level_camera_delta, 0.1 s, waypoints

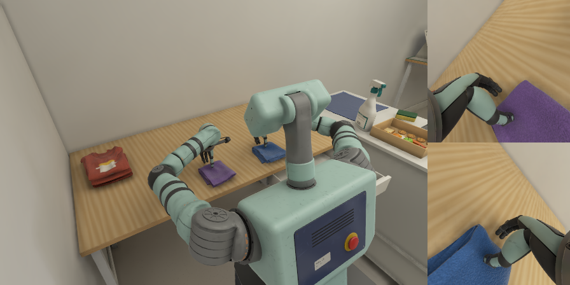R 214 707 1054, 11 97 -20, -47 23 85, 46, tips 13 10 104, 18 68 105, 4 69 105. L -50 707 910, 13 98 -16, 47 -20 -86, 48, tips 12 -9 104, 18 -69 105, 3 -70 105. Base. Camera 1523, -2 55 84, 100 4 0

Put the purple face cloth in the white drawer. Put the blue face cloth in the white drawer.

R500510498499499499499t500500500i500500500m500500500 L500510498500500500501t500500500i500500500m500500500 B500500500
